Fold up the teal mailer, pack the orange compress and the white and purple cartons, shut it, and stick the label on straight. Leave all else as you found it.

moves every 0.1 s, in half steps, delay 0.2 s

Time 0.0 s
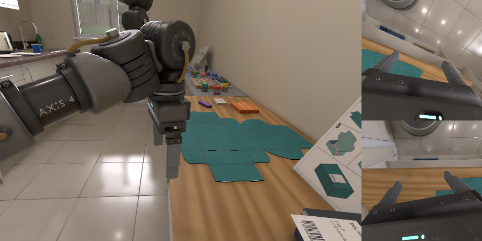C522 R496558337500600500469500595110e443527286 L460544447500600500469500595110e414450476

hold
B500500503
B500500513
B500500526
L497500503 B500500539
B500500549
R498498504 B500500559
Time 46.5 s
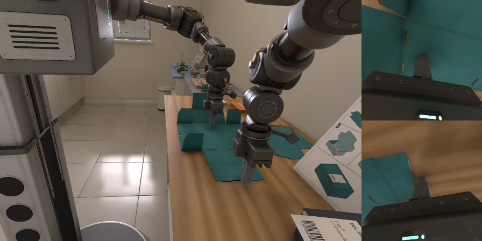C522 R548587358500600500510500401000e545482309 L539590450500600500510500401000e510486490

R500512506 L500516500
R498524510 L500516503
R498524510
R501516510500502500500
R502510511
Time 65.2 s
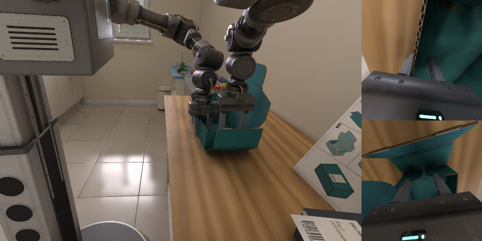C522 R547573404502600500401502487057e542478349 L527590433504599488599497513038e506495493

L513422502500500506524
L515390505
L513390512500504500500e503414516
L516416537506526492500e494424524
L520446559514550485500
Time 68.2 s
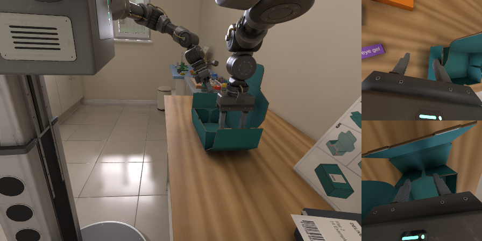C522 R547573404501600500401501487057e542478349 L543566490545585474498472404059e463479536

L513498409
L513514412498502501500
L510526420
L507534438
L503540458503500500494
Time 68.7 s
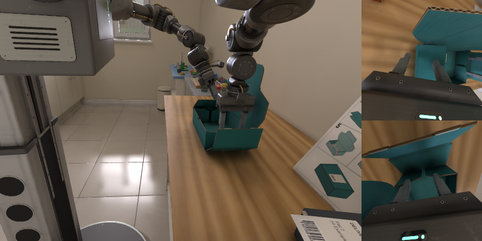C522 R547573404500600500401501487057e542478349 L546566467545584471497469405060e475480530

L500540479511494501500e536512471
L499536493520490504485e544504465
L498530504524488503500e542502463
L497532505525488505486
L496530511524490503500
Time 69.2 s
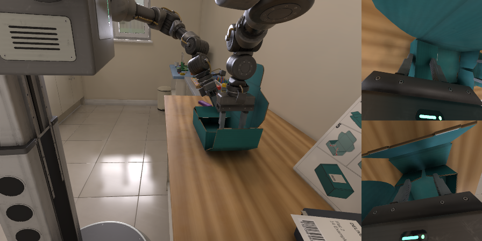C522 R547573404501600500401501487057e542478349 L546575459546587484503481402045e488485519

L495530507520492504490
L498526513517492504500
L499524511512494505500
L499532514
L499540514503498503500
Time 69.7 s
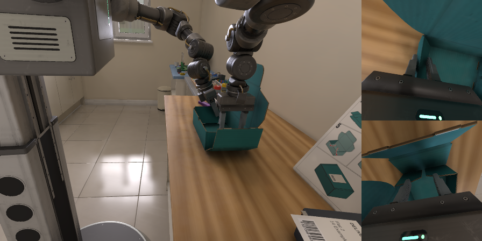C522 R547573404501600501401501487057e542478349 L546580462545589504511498401024e496486511

L499538514
L499528511501500502476
L501518510
hold
hold
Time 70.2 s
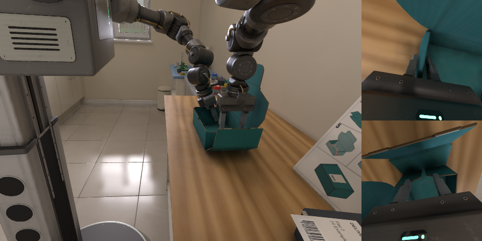C522 R547573404500600500401501487057e542478349 L545585462544590504512499401019e496490510

hold
hold
hold
hold
L501516502500500500508
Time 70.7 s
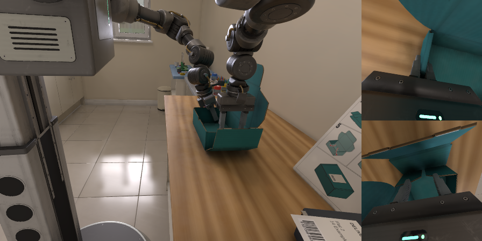C522 R547573404501600500401501487057e542478349 L545586464544590506513500401008e496489510

L501522502
L501526502
L501532502
L501532502
L501532502499502498500
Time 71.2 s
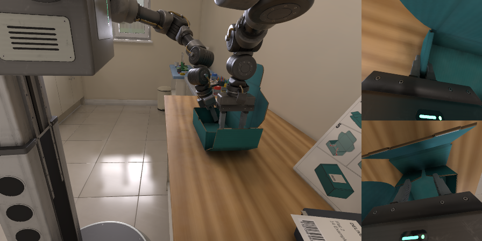C522 R547573404501600500401501487057e542478349 L545586464543590506513500401009e496490510

hold
L504528502500502494508
hold
hold
hold
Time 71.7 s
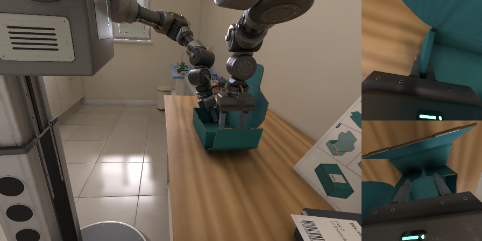C522 R547573404501600500401501487057e542478349 L545587464542591506513501401010e496490509

hold
hold
L504526502499502493510
L504526502499502493505
L505526503505500493496
L505524503512496492500
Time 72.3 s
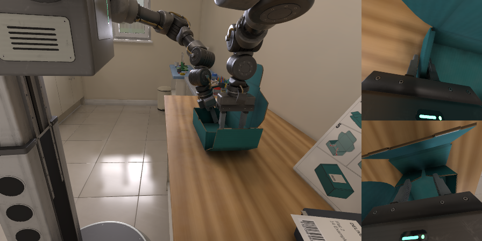C522 R547573404500600500401500487057e542478349 L545588463540591505513500401020e496491509

L507526505516494491505
L507526505516492491500
L507530502513492491500
L507532499
L507534499
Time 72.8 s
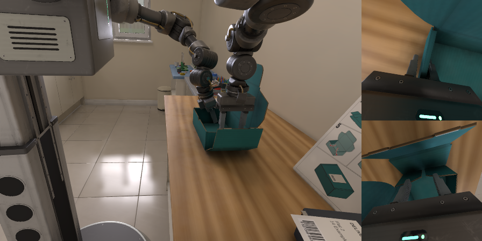C522 R547573404500600500401500487057e542478349 L544588465538592513514509401020e500490505

hold
L509526498
L510514499
R494494500 L510506499
R486452499 L508508501
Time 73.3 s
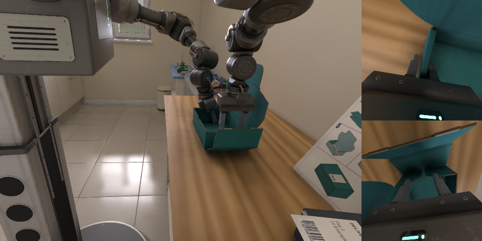C522 R547573404500600500401500487057e542478349 L544588465537592513514509401020e500490505

R488422492500494497500e502422490
R494420481498482494500e501412486
R503444473495466491500e498436489
R512470471492450485500e498456489 Le506506489
R519488467491440481500e498464489
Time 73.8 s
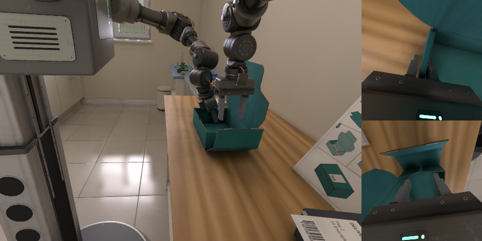C522 R545557401505600499404504474058e543462346 L545587465539591515515510402020e501491504

R521494466491434481500
R522494465491434481500
R522494465491436481500e505488466
R524496466493436480500e505490464
R522496467493436480500
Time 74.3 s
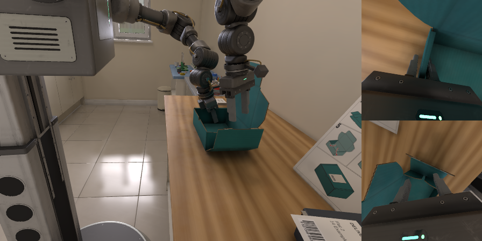C522 R549554392522598499432515428058e542456342 L545587465540591515515510402020e501490504

R521496466493436480500
R521496466491436481500
R521498466490436479500
R518500469493436480500
R516512457498448486500
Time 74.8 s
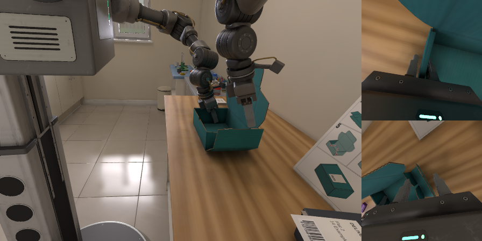C522 R555552383537592511488516402058e544453330 L545587465540591515515510402020e501490503

R519528433508470493500e497538372
R514532434511488498500e491536383
R508518464e493524437
hold
hold
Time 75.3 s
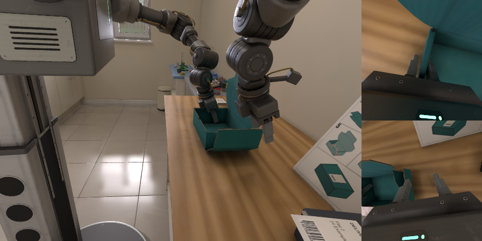C522 R558557370540588526521519404058e544459304 L545587464540591516515510402020e501490504

hold
hold
hold
R500500500
hold
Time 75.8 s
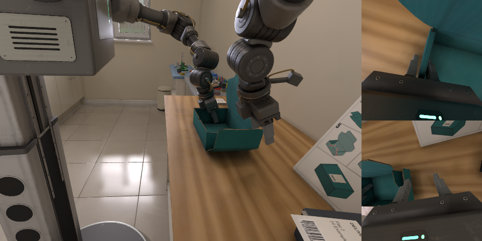C522 R558557370540588526521519404058e544460302 L545587464540590516516510402020e502490503

hold
hold
R504542507507494502500
R506574519513490502500
R503556534513492502500
R499516557511494501500e507526523
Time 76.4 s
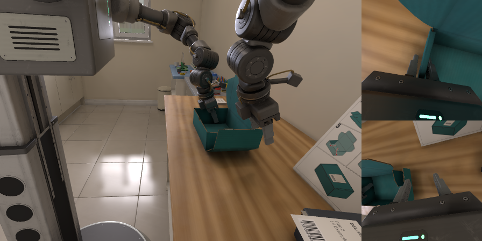C522 R558560371540587528522521405058e544463300 L545587464540590516516510402020e502490503

R494490575508496501500e511500549
R490480583508496501500e512492559
R491486587
R491500590
R492512592
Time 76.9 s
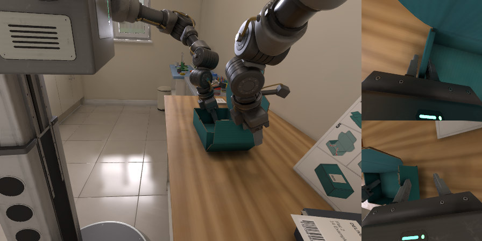C522 R557564386537584539527530409058e545471307 L545587464540590516517510402020e502490503

R491526584
R491536563
R491540542498502501495
R494540521490506501500
R497536505480508499486e491504569
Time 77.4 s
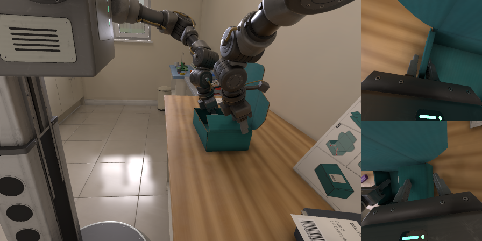C522 R554568407537584539527531409058e546476329 L545587464540590516517510402020e502490503

R499532496475510495500
R498532494475512498487
R499530490476512497500
R499528493480510499490
R502524487483508499490
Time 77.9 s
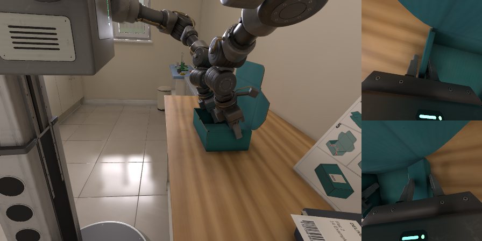C522 R553577408542589519519512403032e542479349 L545587464540590516517511402020e502490503

R501522489487506501500
R501532486491504502500
R502540487
R504536489
R505528490497500500477
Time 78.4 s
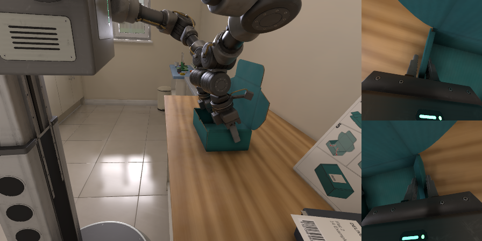C522 R553581406544590507514501401023e540482356 L545587464540590516517510402020e502490503

R505516490 L503512503
R505512496
R504510499 L503512503
hold
hold
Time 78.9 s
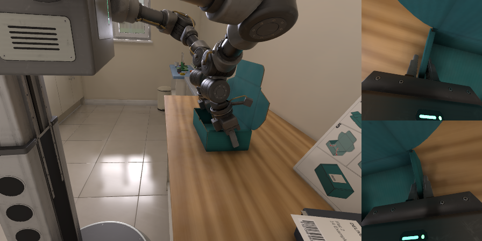C522 R553585405544590506514500401008e539485355 L545587464540590516517511402020e502490503

hold
hold
R504510499501502502508
R504516499
R504522499
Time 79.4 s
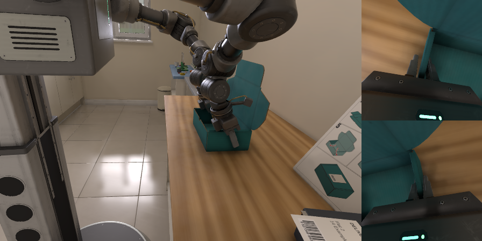C522 R553585405544590506514500401008e539485356 L545587464540590516517511402020e502490503

R504528499
R504530499
R504532499500500500500
R504532499
R504530499500500497508
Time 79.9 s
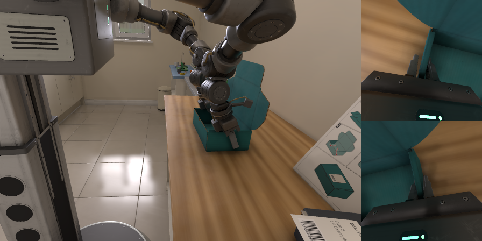C522 R553587405543590506513500401009e539486355 L545587464540590516517511402020e502490503

hold
R507526499
hold
hold
hold
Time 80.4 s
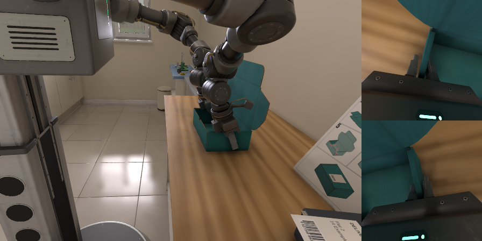C522 R552588405541591505513500401010e539487355 L545587464540590516517511402020e502490503

R507524499502500493510
R507524499502500493504
R509524498498502491496
R509524498488504489500
R510524496485508489505
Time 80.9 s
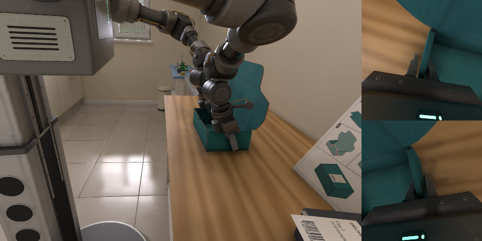C522 R552588405540592506513501401015e539487355 L545587464540590517517511402020e502490503

R509526498487510488500
R510528499489508488500
R510532502
R510532502494508487500
hold
